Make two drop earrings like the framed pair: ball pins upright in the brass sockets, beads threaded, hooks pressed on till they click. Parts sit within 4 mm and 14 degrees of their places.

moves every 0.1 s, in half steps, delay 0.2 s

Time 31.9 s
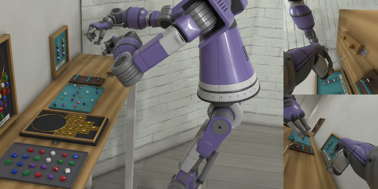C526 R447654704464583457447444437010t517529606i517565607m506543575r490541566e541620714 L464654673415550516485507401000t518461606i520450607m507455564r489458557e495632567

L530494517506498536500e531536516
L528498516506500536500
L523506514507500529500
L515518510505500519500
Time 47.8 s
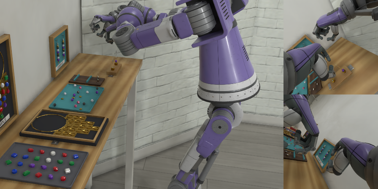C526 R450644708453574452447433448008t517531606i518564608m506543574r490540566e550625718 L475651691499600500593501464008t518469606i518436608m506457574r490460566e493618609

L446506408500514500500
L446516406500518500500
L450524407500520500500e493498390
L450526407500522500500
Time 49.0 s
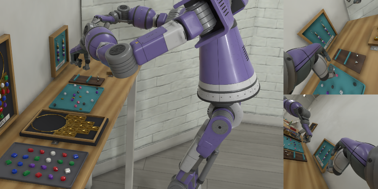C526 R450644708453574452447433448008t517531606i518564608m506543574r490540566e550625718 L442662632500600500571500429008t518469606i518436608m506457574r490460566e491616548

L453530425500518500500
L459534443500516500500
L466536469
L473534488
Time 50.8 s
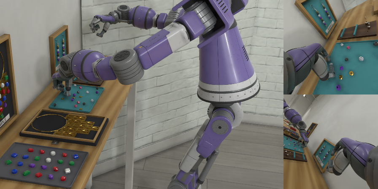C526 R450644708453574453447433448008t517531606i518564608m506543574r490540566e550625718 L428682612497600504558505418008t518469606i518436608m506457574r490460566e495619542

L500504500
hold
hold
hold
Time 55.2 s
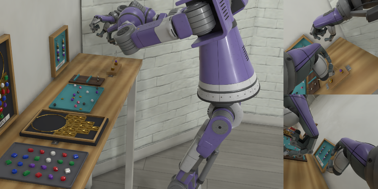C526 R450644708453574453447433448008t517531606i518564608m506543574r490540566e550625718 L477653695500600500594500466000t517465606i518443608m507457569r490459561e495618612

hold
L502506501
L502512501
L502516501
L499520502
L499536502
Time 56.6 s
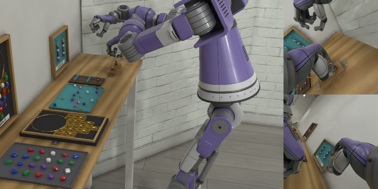C526 R450644708453574453447433448008t517531606i518564608m506543574r490540566e550625718 L478669695500600500594500466000t517465606i518443608m507457569r490459561e498625610

hold
Lt500499500i500502500
Li500501500
Lt500501500i500499500
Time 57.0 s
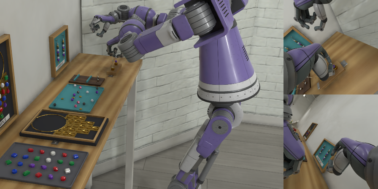C526 R450644708453574453447433448008t517531606i518564608m506543574r490540566e550625718 L477669695500600500594500466000t517465606i518443608m507457569r490459561e498625610

Lt500502500i500498500
Lt500503501i500497500
Lt500504500i499495500m500500502r500500501
Lm500500503r500501503
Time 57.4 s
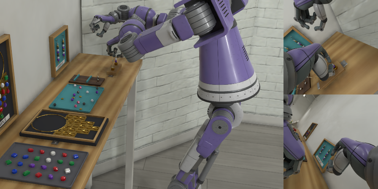C526 R450644708453574453447433448008t517531606i518564608m506543574r490540566e550625718 L478669695500600500594500466002t517466606i518442608m507457569r490459561e498625610

Lm500500504r500501504
L500492500e494490501
L500470500i500499500m500500502r500500502
L500446500m500500502
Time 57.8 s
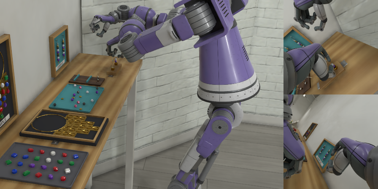C526 R450644708453574453447433448008t517531606i518564608m506543574r490540566e550625718 L478669695500600500594500466008t517469606i518437608m507457572r490460564e498625610

L500426500r500500501
L498418490
L489436460
L479462428e466492435
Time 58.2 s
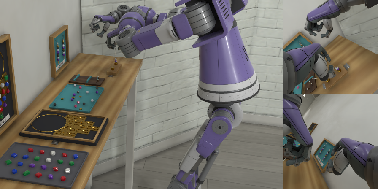C526 R450644708453574452447433448008t517531606i518564608m506543574r490540566e550625718 L477655695499600500594501465008t517469606i518436608m507457574r490460566e495619611

L474484406e465502414
L474496400500502500500e473508404
L478512398e484514398
L478522398498504499500e490514393
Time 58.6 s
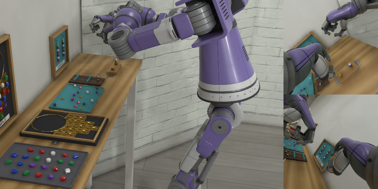C526 R450644708453574452447433448008t517531606i518564608m506543574r490540566e550625718 L473649680499600501594501465008t517469606i518436608m507457574r490460566e490619600

L481532401498504499500
L483540402498504499500
L484542403500504500500
L483542405500506500500
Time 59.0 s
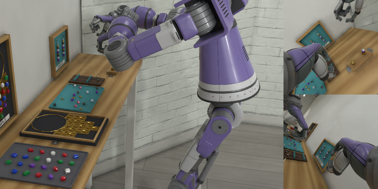C526 R450644708453574452447433448008t517531606i518564608m506543574r490540566e550625718 L469656656499600500593501462008t517469606i518436608m507457574r490460566e488623572

L483544405e523492394
L483542411500504500500
L482540428500504500500
L480540449
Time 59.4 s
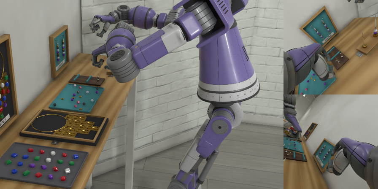C526 R450644708453574452447433448008t517531606i518564608m506543574r490540566e550625718 L465664638499600500592501460008t517469606i518436608m507457574r490460566e492623555

L477540471
L480534486
L488518493
hold
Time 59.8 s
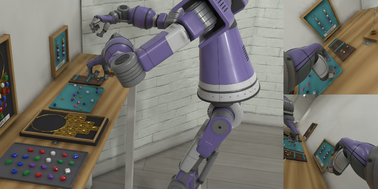C526 R450644708453574453447433448008t517531606i518564608m506543574r490540566e550625718 L461673629499600500591501458008t517469606i518436608m507457574r490460566e497622543

L500500500
hold
hold
L500518503
L500534503
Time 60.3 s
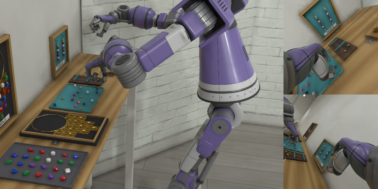C526 R450644708453574453447433448008t517531606i518564608m506543574r490540566e550625718 L460673628499600500591501458008t517469606i518436608m507457574r490460566e497622543

L502538501
L500530500
L500524500
L500516500
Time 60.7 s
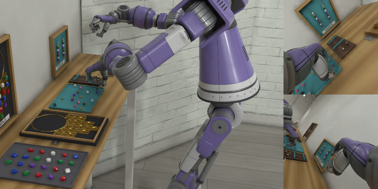C526 R450644708453574453447433448008t517531606i518564608m506543574r490540566e550625718 L460679629499600500591501458008t517469606i518436608m507457574r490460566e498625544

L500508500
hold
Lt500500501
hold
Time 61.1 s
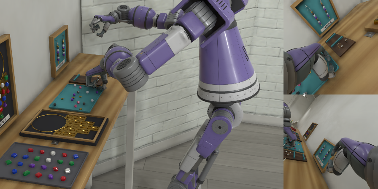C526 R450644708453574453447433448008t517531606i518564608m506543574r490540566e550625718 L460682629499600500591501458008t517469606i518436608m507457574r490460566e499626544

hold
hold
hold
hold
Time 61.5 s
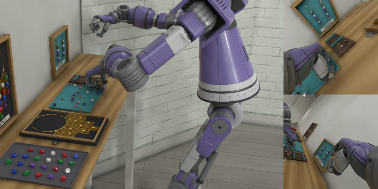C526 R450644708453574453447433448008t517531606i518564608m506543574r490540566e550625718 L460682629499600500591501458008t517469606i518436608m507457574r490460566e499626544

Li500502499
Lt500496500i500505500
Li501505500
Lt500496500i501505500
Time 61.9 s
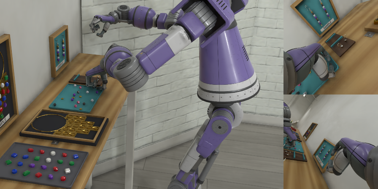C526 R450644708453574453447433448008t517531606i518564608m506543574r490540566e550625718 L460682629499600500591501458008t517469606i518436608m507457574r490460566e499626544

Li501505500
Lt500498500i500505500
Lt500501499i500501499
Li500501498m500500498r500500498
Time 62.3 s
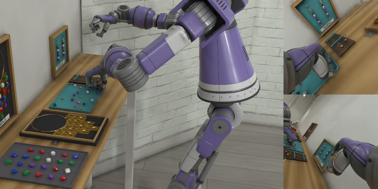C526 R450644708453574453447433448008t517531606i518564608m506543574r490540566e550625718 L460682629499600500591501458001t517465607i519442608m507457574r490460566e499626544

L500500500t501499498i501503498m500500497r500500497
L500488503t501497499m500500497
L502470504m500500497r500500497
L505458519m500500497r500499498
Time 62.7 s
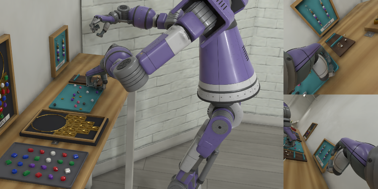C526 R450644708453574453447433448008t517531606i518564608m506543574r490540566e550625718 L460682629499600500591501458002t517466606i519444607m507457573r490460564e499626544

L509452539r500499498e477490533
L516448562498496499500t500498499m500499498
L519442581
L523442592500496500500
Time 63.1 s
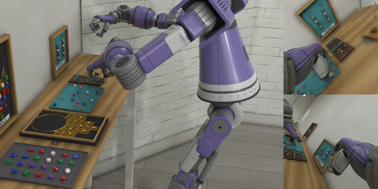C526 R450644708453574453447433448008t517531606i518564608m506543574r490540566e550625718 L462675633499600501591501458000t518466606i519444608m507457569r490459561e496625547

L523440592500494500500
L523438592500494500500e475488604
L524440590500496500500e480480603
L524444593500496500500e488478605
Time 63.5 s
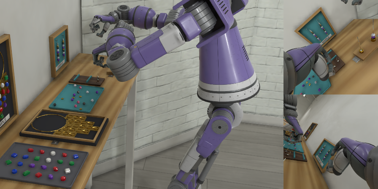C526 R450644708453574453447433448008t517531606i518564608m506543574r490540566e550625718 L466662651499600500592501462001t518466606i519444608m507456568r490459561e491625566

L524452596500496500500
L526468600
L527488605
L526500600502498501500
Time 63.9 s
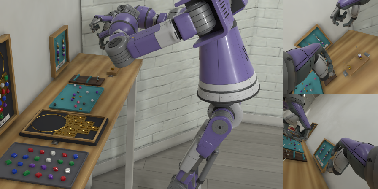C526 R450644708453574453447433448008t517531606i518564608m506543574r490540566e550625718 L472650673500600500594500465001t518466606i519444608m507456568r490459561e489620594

L524504587e526484581
L515512560
L507524532
L502524510
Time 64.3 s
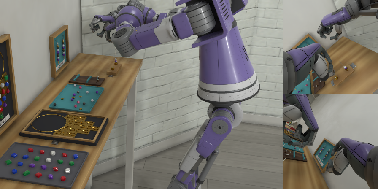C526 R450644708453574453447433448008t517531606i518564608m506543574r490540566e550625718 L477649691500600500594500466001t518466606i519444608m507456568r490459561e493618608

hold
hold
hold
hold
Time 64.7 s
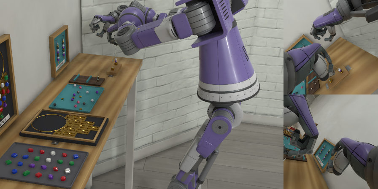C526 R450644708453574453447433448008t517531606i518564608m506543574r490540566e550625718 L478653695499600500594501466001t518466606i519444608m507456568r490459561e495618612

L493500502
L487500503e493486502
L490500502e492486501
hold
hold
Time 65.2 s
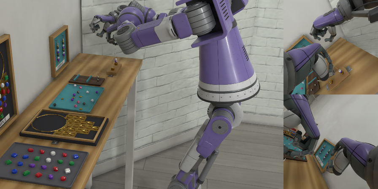C526 R450644708453574453447433448008t517531606i518564608m506543574r490540566e550625718 L476653696499600500594501466001t518466606i519444608m507456568r490459561e494617612

hold
hold
hold
L500506500
L502512501
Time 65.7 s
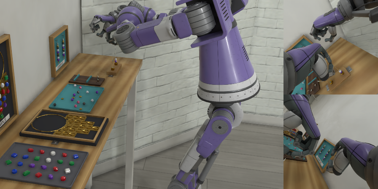C526 R450644708453574453447433448008t517531606i518564608m506543574r490540566e550625718 L476653696499600500594501466001t518466606i519444608m507456568r490459561e494617612

L502516501
L503516500
L505516497
L508518496
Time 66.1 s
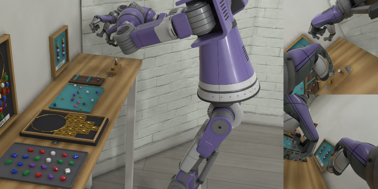C526 R450644708453574453447433448008t517531606i518564608m506543574r490540566e550625718 L476656696499600500594501466001t518466606i519444608m507456568r490459561e495618612

L505530497
L501544498
L500552500
L500552500
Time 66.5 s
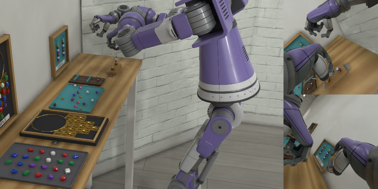C526 R450644708453574453447433448008t517531606i518564608m506543574r490540566e550625718 L477662695499600500594501466001t518466606i519444608m507456568r490459561e496621611

L502534501
L500512500
hold
hold
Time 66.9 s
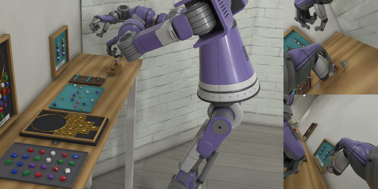C526 R450644708453574453447433448008t517531606i518564608m506543574r490540566e550625718 L477669695499600500594501466001t518466606i519444608m507456568r490459561e498624610

hold
Lt500499500i500502499
Li500501500
Lt500501500i500499500
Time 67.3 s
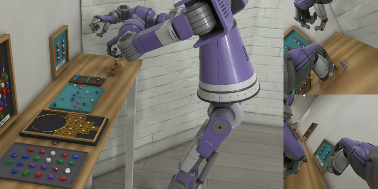C526 R450644708453574453447433448008t517531606i518564608m506543574r490540566e550625718 L477669695499600500594501466001t518466606i519444608m507456568r490459561e498624610

Lt500502500i500498500
Lt500502500i500497500
Lt500505501i499493500m500500502r500500502
Lt500502500m500501504r500501503
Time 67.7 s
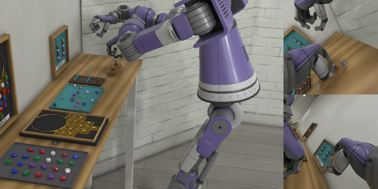C526 R450644708453574453447433448008t517531606i518564608m506543574r490540566e550625718 L477669695499600500594501466004t518467606i519442608m507456568r490459561e498624610

Li499496500m500501505r500501504
L500496500
L500474500m500500502r500500502
L500450500e486474504
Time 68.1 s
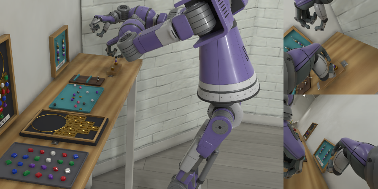C526 R450644708453574453447433448008t517531606i518564608m506543574r490540566e550625718 L477669695499600500594501466008t518469606i518436608m507457573r490460565e498624610

L500426500m500500501r500500501
L497416495
L482434469498502499500
L466462438498506499500
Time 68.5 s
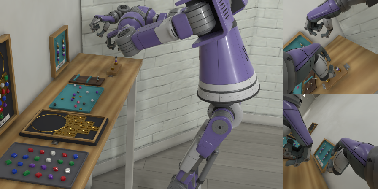C526 R450644708453574453447433448008t517531606i518564608m506543574r490540566e550625718 L477657695499600501594501466008t518469606i518436608m507457574r490460566e495620611

L454482415500508500500e464496412
L450494407500508500500e467498399
L450504407500510500500
L453514406498512499500
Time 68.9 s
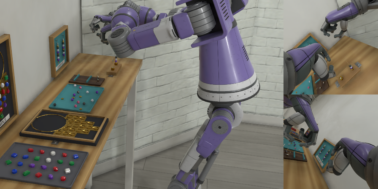C526 R450644708453574452447433448008t517531606i518564608m506543574r490540566e550625718 L470649681499600501592501462008t518469606i518436608m507457574r490460566e489617600

L452518405498512499500
L453522406500512500500
L454524405500514500500e506494396
L454524405500514500500e509488398
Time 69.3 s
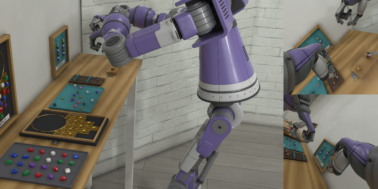C526 R450644708453574452447433448008t517531606i518564608m506543574r490540566e550625718 L460652662499600500589501454008t518469606i518436608m507457574r490460566e486618578

L455524408500514500500
L456526409500514500500
L456522409500512500500
L455522408501512498500
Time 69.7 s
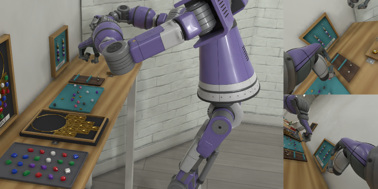C526 R450644708453574452447433448008t517531606i518564608m506543574r490540566e550625718 L450658641499600500584501445008t518469606i518436608m507457574r490460566e488617557

L455524408501514498500
L452524405500514500500
L453526403500514500500
L453524409500512500500e518476460
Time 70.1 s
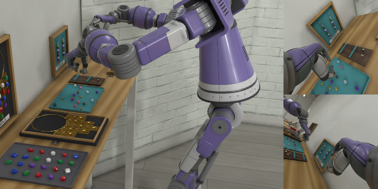C526 R450644708453574453447433448008t517531606i518564608m506543574r490540566e550625718 L439663619500600501577501436008t518469606i518436608m507457574r490460566e495612538

L459526427500510500500
L462528445499508502500
L470534467497506500500
L476534488
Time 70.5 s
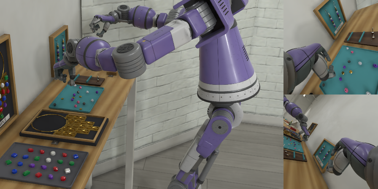C526 R450644708453574453447433448008t517531606i518564608m506543574r490540566e550625718 L430669603500600501572501430008t518469606i518436608m507457574r490460566e497609532

L486524498
hold
hold
hold
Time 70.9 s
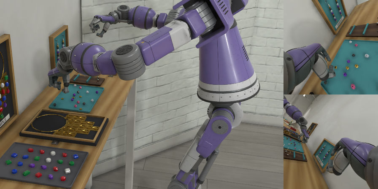C526 R450644708453574453447433448008t517531606i518564608m506543574r490540566e550625718 L427673602500600500571500429008t518469606i518436608m507457574r490460566e497611534

hold
L502518501505500504500
L502536501508500506500
L502542501506500505500
L499534502
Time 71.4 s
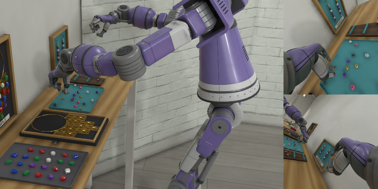C526 R450644708453574453447433448008t517531606i518564608m506543574r490540566e550625718 L427676602498600502571503429008t518469606i518436608m507457574r490460566e497612534

L500526500502500501500
L500516500
hold
hold
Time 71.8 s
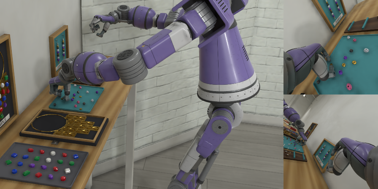C526 R450644708453574453447433448008t517531606i518564608m506543574r490540566e550625718 L427682602496600504571506430008t518469606i518436608m507457574r490460566e498615535

hold
hold
hold
hold
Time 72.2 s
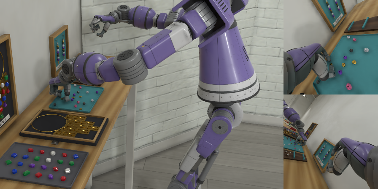C526 R450644708453574453447433448008t517531606i518564608m506543574r490540566e550625718 L427683602496600505571506430008t518469606i518437607m507457574r490460566e498616535

hold
hold
hold
L502502501
